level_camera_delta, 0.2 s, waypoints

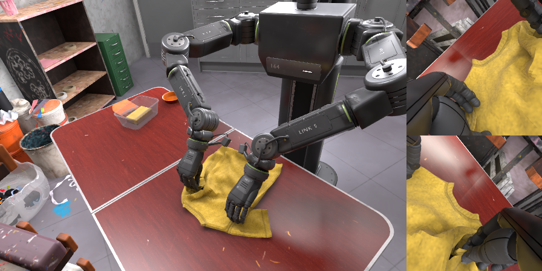R -85 592 533, 0 100 0, -56 0 -83, 0, tips 14 34 106, 19 44 106, 3 40 106, -10 38 102, -23 40 92. L 36 605 443, -2 100 -1, 74 2 67, 34, tips 12 -16 104, 18 -63 105, 3 -63 105, -11 -63 102, -23 -65 92. Base. Camera 619, -6 60 80, 99 10 0

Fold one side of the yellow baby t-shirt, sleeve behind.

R495481503500500500500t505544473i495475486m502486492r500500500l500500500 L500501499500500500499t500501501i500500500m500499500r500500500l500500500 B500500500
